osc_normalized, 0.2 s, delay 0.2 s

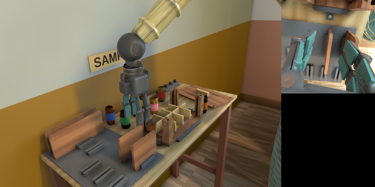R 599 87 145, 0 0 -100, -99 12 0, 56. Camera 125 539 507, 65 -65 -40, -73 -68 -6

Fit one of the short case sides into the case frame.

[-0.006, 0.027, 0.004, -0.011, -0.001, 0.042, 0.00]
